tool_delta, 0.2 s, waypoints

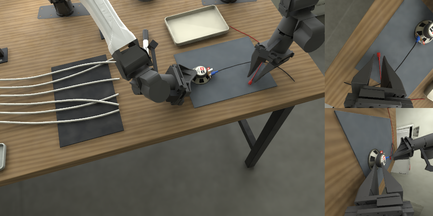R 57 713 532, 86 44 25, 42 -90 11, 15. L 235 712 515, -30 92 -25, -67 -1 75, 23. Camera 1522, -4 86 50, 100 4 0

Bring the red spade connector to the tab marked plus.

R500500500500500500499 L496499508500500500500
